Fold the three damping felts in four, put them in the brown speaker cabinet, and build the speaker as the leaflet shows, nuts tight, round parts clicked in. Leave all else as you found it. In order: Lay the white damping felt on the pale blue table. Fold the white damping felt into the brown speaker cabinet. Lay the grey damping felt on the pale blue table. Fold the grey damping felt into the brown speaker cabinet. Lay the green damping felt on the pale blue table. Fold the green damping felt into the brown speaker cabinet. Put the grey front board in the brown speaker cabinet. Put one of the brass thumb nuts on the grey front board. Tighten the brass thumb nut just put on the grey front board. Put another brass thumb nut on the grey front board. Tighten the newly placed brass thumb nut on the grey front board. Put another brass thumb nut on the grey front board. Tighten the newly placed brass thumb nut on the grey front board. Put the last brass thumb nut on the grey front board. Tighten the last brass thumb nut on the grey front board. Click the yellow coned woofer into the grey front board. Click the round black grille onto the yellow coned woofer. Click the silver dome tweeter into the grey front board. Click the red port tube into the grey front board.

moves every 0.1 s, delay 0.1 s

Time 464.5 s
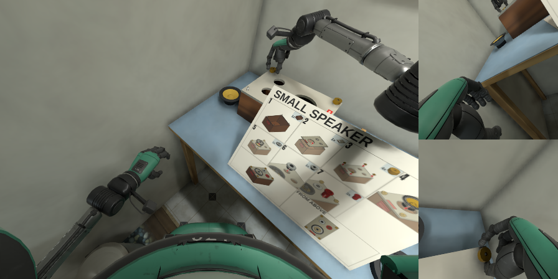C557 R569596406500600500491500600011t501527624i529561626m506544569r490541562l478541556e585542299 L460636312514591538467541415046t515483624i521423625m504423625r487423621l473421609e408587198 E500550

Rt509513499i493488497
Rt512508499
hold
R499501499i495492496
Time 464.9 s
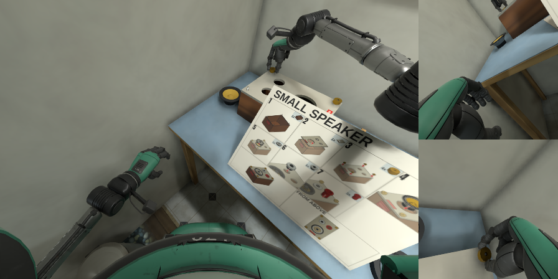C557 R569596406500600500491500600003t502533624i528556626m506544569r490541562l478541556e585542299 L460636312514591538467541415046t515483624i521423625m504423625r487423621l473421609e408587198 E500550

Rt512508499i494492496
Rt513509498i493492496
Rt515509498
Rt516509498i494490496
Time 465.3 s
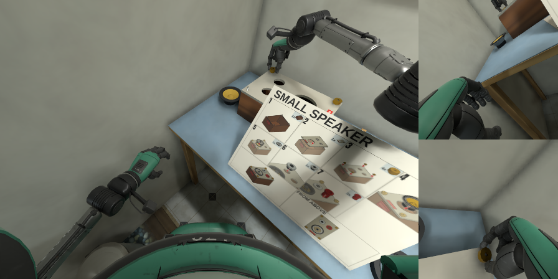C557 R569596406500600500491500600005t502532623i523559626m506544569r490541562l478541556e585542299 L460636312514591538467541415046t515483624i521423625m504423625r487423621l473421609e408587198 E500550

hold
Rt515510497i497489496
Rt512510498
Rt511504499i498495498
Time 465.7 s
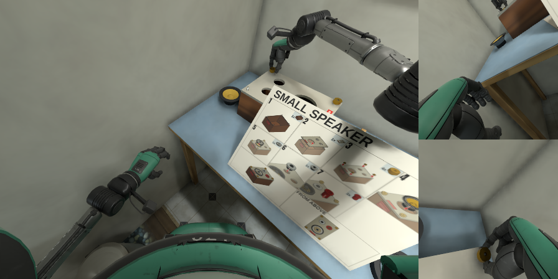C557 R569596406500600500491500600007t505530623i518560626m506544569r490541562l478541556e585542299 L460636312514591538467541415046t515483624i521423625m504423625r487423621l473421609e408587198 E500550

Rt511496501i498503500
Rt510493501i498506500
hold
Rt502498500
